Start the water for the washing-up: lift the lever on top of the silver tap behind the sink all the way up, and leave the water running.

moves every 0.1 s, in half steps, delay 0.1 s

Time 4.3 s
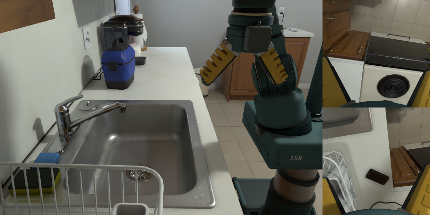C526 R536539354500600500600500499087e555471434 L623528322500600500600500499087e677473387

hold
R494502506499506502500
R481506514497514505497
R464512529493524507500
R449518541492532509494
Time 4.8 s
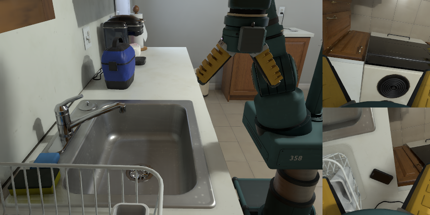C526 R533539356498600499600502493085e555471436 L623528322500600500600500499087e677473387

R435524553491538511500
R425528561490540512497
R417528565490538512500
R416528567490538512497
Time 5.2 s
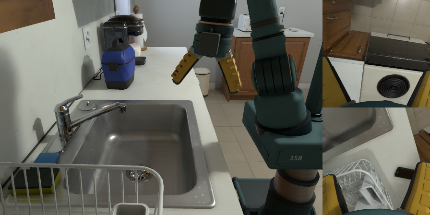C526 R520545367489599493594508466079e559471443 L623528322500600500600500499087e677473387

R416528567492538512500
R419528566492538512496
R418530568491538513500
R419528566490538512497
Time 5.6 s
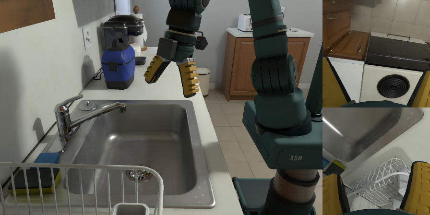C526 R502551381479597491580512441074e562471446 L623528322500600500600500499087e677473387

R417528565490538512500
R415528564491538513496
R416530567491540513500
R417530565492538512496
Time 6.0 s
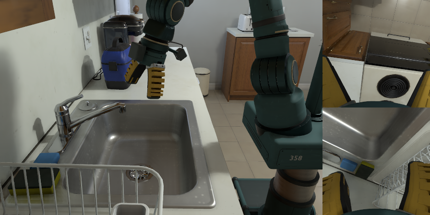C526 R485557395469595492560513421069e562471443 L623528322500600500600500499087e677473387

R417528565491538511500
R417528565490538512496
R416530567491540513500
R417530565491538513496
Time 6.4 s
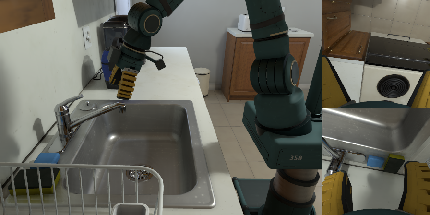C526 R468563409459591495535511407064e555471436 L623528322500600500600500499087e677473387

R415528564491538513500
R414528566491538513496
R422526561492538512500
R431524555490538512500
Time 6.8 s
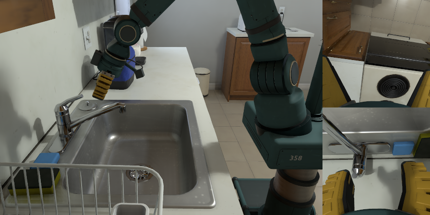C526 R451569422452587502508506401059e544475425 L623528322500600500600500499087e677473387

R443520544491534511500
R457516534493528510500
R473510516496518507500
R490504505
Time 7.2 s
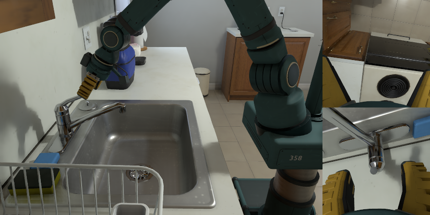C526 R440572431447584509485501401059e534481417 L623528322500600500600500499087e677473387

hold
hold
hold
hold
R484516502500498500493
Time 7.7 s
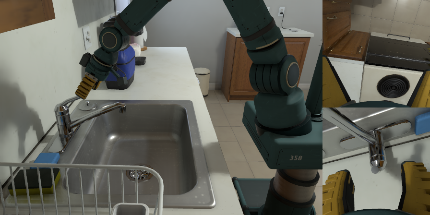C526 R440572431446584509483500401059e533481416 L623528322500600500600500499087e677473387

R470530506500498500485
R460540510500498500500
R461540508500496500481
R471532508
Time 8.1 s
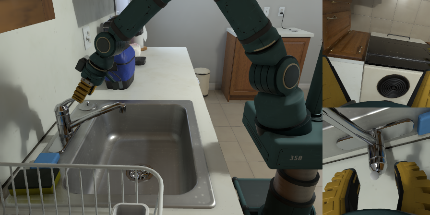C526 R435578432446584508484500401046e527486415 L623528322500600500600500499087e677473387

R481520504
R490510501
hold
hold
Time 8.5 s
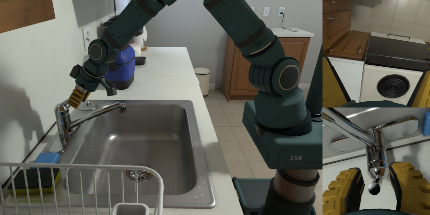C526 R430583433446584508486500401036e522490416 L623528322500600500600500499087e677473387

R500498500500500500464
hold
R500500500
hold
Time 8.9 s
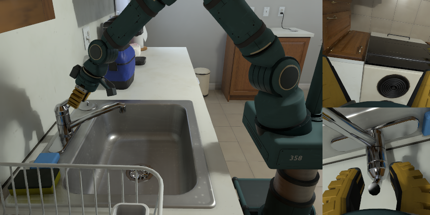C526 R430583433446584508486500401036e522490416 L623528322500600500600500499087e677473387

hold
hold
hold
hold
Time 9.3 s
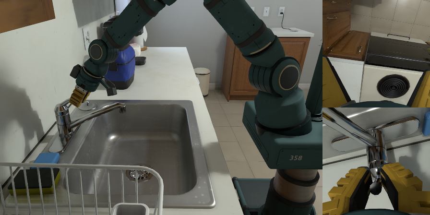C526 R430582434446584508485500401011e522490416 L623528322500600500600500499087e677473387

hold
R494496498499500490500
R488492500497500479500
R481486500495500471500
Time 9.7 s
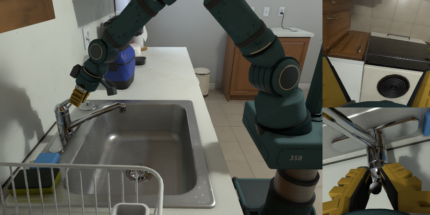C526 R430582434448585508485500401011e522490415 L623528322500600500600500499087e677473387

R478484500496500466500
R474484500495500463500
R474486500493500462500
R476490501494500465500
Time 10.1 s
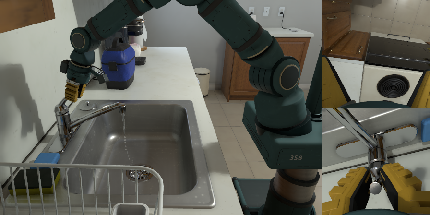C526 R427578434469595505485500401011e516496413 L623528322500600500600500499087e677473387

R477494499495500468500
R482498498496500476500
R487502499498498484500
hold
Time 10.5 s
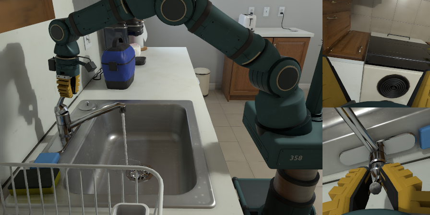C526 R424576435491600502485500401011e508507415 L624528322500600500600500499087e677473387

hold
R487504499499500502500
hold
hold
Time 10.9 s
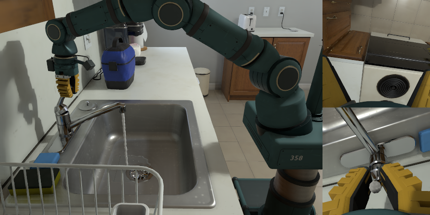C526 R424576435495600501486500401011e506509415 L624528322500600500600500499087e677473387

R487504499501500503532
hold
hold
R489504498500500500500
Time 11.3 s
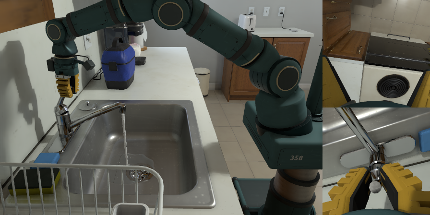C526 R423576435494600501485500401013e506509415 L624528322500600500600500499087e677473387

hold
hold
R503494499500500500511
R514484497
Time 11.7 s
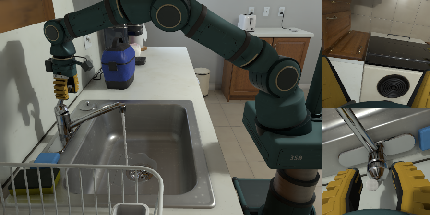C526 R422576435494600501485500401041e506510415 L624528322500600500600500499087e677473387

R531468496500500500516
R558448492
R576440490500500500518
R587442487
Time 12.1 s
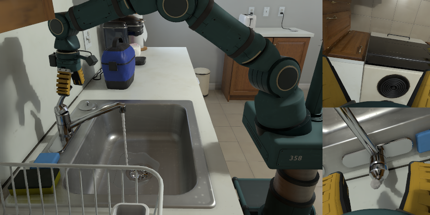C526 R428570434494600501485500401070e511502414 L623528322500600500600500499087e677473387

R590452487
R574466489
R558476492
R529490495
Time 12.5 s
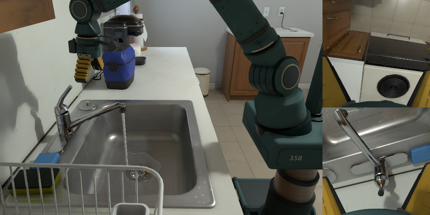C526 R446560431493600501485500401087e528485416 L623528322500600500600500499087e677473387

hold
hold
hold
hold
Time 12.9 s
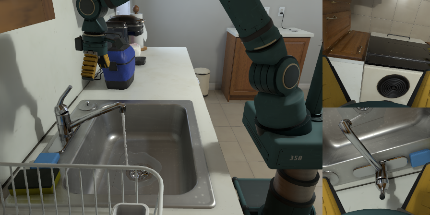C526 R449559431494600501485500401087e531482418 L623528322500600500600500499087e677473387

hold
R500500500
hold
hold
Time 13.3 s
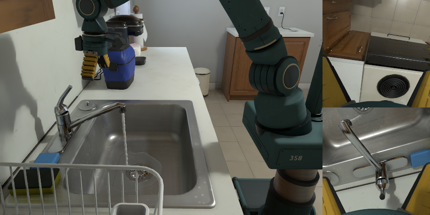C526 R449559431494600501485500401087e531483418 L623528322500600500600500499087e677473387

hold
hold
hold
hold
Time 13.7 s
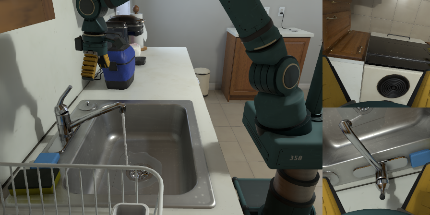C526 R449559431494600501485500401087e531483418 L623528322500600500600500499087e677473387

hold
hold
hold
hold
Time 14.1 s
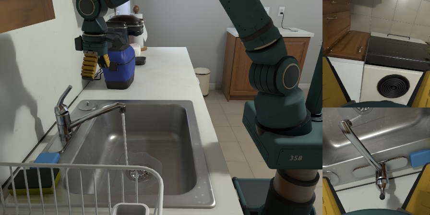C526 R449559431494600501485500401087e531483418 L623528322500600500600500499087e677473387

done
